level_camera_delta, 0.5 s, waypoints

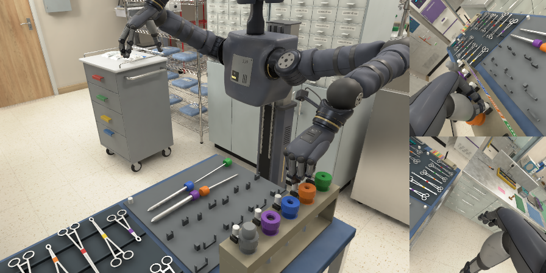R -203 195 978, 0 100 0, -83 0 -56, 96, tips 15 -12 123, 21 106 124, 4 106 125, -13 107 122, -28 104 102. L 205 425 584, -1 100 -1, 85 1 53, 0, tips 15 -40 125, 17 -51 126, 7 -44 71, -10 -40 63, -22 -39 57. Base. Camera 590, -1 46 89, 100 3 0

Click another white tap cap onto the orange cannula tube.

R500501498500500500500 L501517500501500499500t501489496i502511496m500500495r500499496l500499497 B500500500
